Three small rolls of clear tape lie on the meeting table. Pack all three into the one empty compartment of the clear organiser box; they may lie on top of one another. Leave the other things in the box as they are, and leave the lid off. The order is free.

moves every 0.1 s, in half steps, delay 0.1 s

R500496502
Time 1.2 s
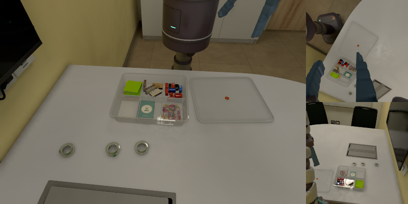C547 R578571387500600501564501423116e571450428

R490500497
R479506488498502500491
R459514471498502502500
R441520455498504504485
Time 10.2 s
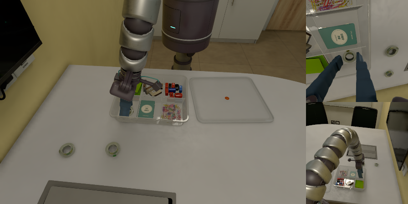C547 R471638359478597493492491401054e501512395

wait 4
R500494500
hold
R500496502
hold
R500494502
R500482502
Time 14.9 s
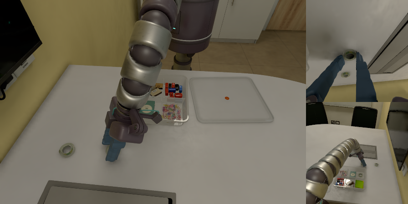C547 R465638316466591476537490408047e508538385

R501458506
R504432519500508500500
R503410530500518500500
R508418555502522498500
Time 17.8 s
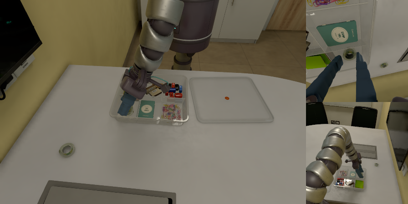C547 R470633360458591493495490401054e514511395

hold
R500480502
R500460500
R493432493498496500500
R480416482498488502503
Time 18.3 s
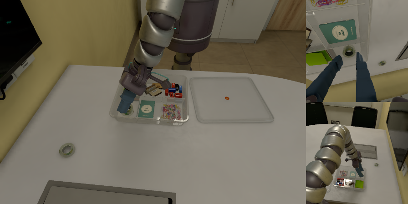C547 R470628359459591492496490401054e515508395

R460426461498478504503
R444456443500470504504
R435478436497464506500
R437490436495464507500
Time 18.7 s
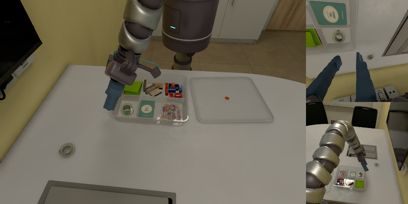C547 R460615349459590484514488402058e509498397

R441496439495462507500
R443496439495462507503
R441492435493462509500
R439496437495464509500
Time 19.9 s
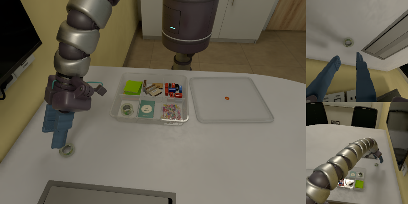C547 R430620317468584457568490428061e480526397

R502498502
hold
hold
hold
R502506498
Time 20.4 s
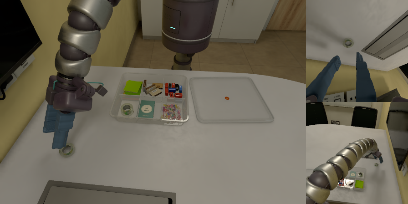C547 R430620317468584457568489428061e480526397

R503520494
R503542494
R502562500
R500554498
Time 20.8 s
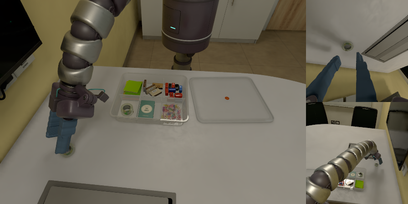C547 R430627315468585457568490428061e480533397

R502544504
R500524502
R502518504
R502506502
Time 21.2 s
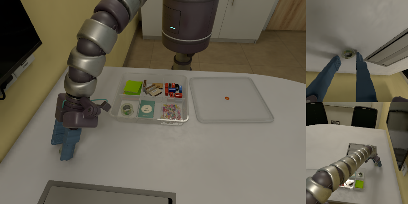C547 R430636315468584457568489428061e481545398

hold
hold
R500496502500500500479
hold
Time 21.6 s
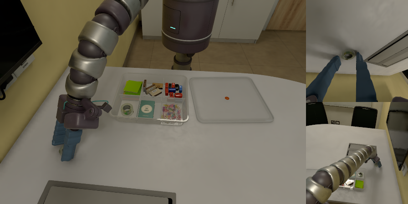C547 R430637315467584457568490428062e481547398

hold
hold
hold
hold
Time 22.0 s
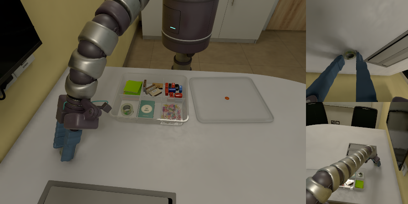C547 R430637315467584457568490428047e481548398

R502486504498500500493
R502472502
R505452507500504500500
R511438513502510498500e507428493
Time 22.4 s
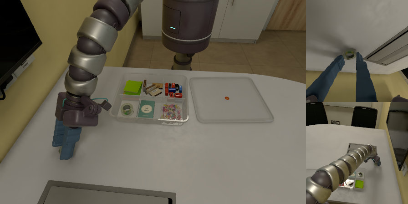C547 R430634315467584456568489428047e481542397

R518426522502516498500
R528434533502520498500
R539448547504524498500
R546460560504530500500e548432501
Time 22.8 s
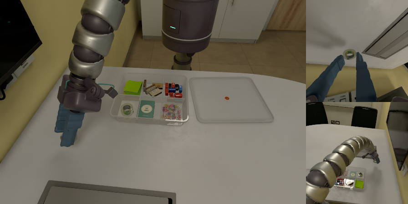C547 R436620321463584460559488420047e486522396

R555470567504534500500e554444504
R562482577502536498500
R568488576502536498500
R564496576502536498500
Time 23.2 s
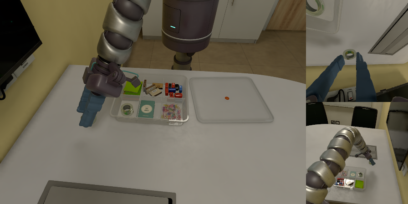C547 R448615335454584470538488408047e499507396

R566502578504536498500
R566502574502532498500
R570506576502530498500
R555516563504524498500
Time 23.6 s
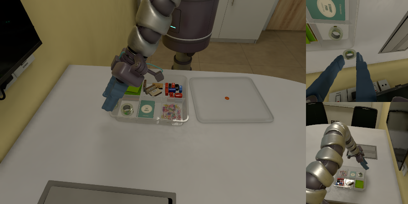C547 R462615351448583481516488402047e516502398

R541526547504518498500
R523522525502510498500
R511512509
R504504502
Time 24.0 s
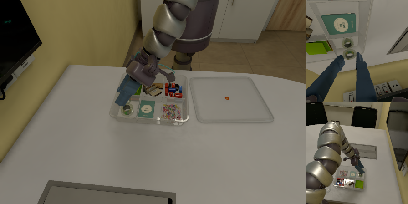C547 R469619359447584489505490401047e525503398

hold
R502498502
hold
hold
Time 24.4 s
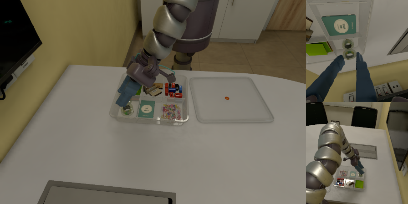C547 R470620359447584489505490401047e525504398

R502508502
R502526504
R502538504
R502538504498500500500
R500524502
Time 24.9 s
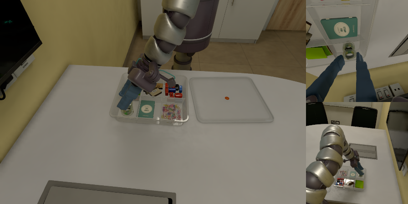C547 R470626359447584489505490401047e523509398

R500510502498500500510
R500502502500500500507
hold
hold
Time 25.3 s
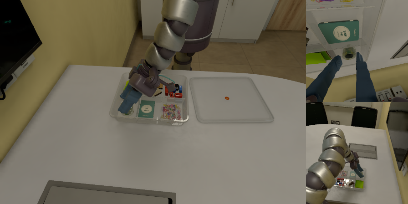C547 R470630359447584489504489401055e522513398

hold
hold
R502484504
R502468504498500500509
R502446502
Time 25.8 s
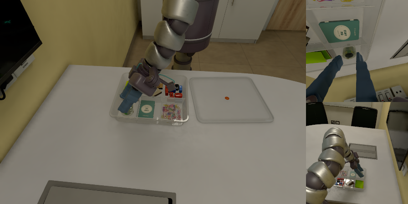C547 R470628360447584489505489401054e523512398

R500426502500500500540
R503414510
R508410517502502500540
R511412525502502500524
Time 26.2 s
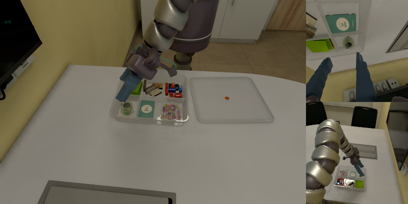C547 R470612360447584487505488401102e527499400

R513422532
R511442525
R506462519
R503482508
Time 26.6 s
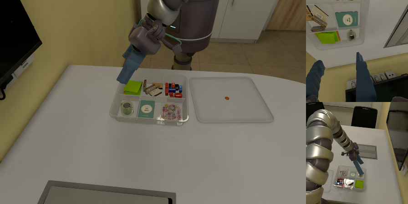C547 R473598366447584488505488401116e532484404

R502492504
hold
hold
hold
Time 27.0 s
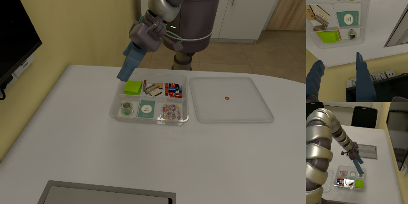C547 R473597366447584489504489401116e533482405

hold
hold
hold
hold
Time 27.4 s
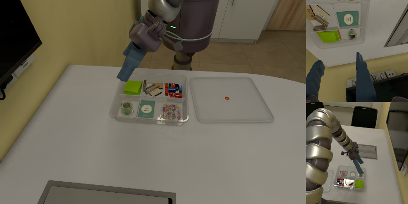C547 R473597366447584489504489401116e533482405

hold
hold
hold
hold
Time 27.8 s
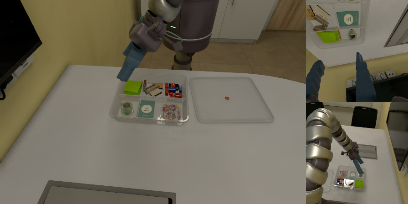C547 R473597366447584489504489401116e533482405

done
